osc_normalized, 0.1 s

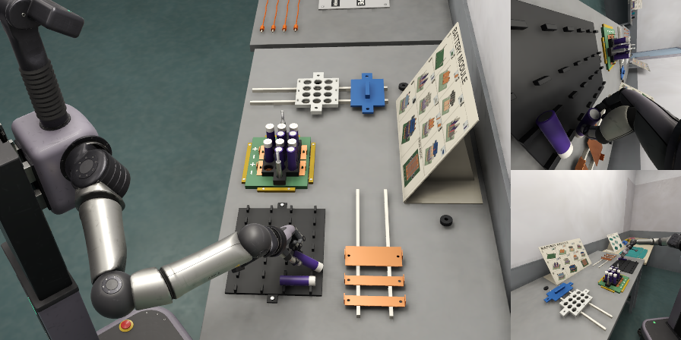R 376 -440 54, 38 -32 -87, 63 77 -1, 11, tips 13 22 104, 13 54 106, 6 37 60, -8 35 53. Base. Camera -195 -1310 1263, 36 65 -67, 82 -56 -9

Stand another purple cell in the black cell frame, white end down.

[0.006, -0.010, 0.010, 0.000, 0.000, 0.000, 1.00, 0.000, 0.000, 0.000, 0.000, 0.000, 0.000, 0.000, 0.000, 0.000, 0.000, 0.000, 0.000, 0.000, 0.000, 0.000]
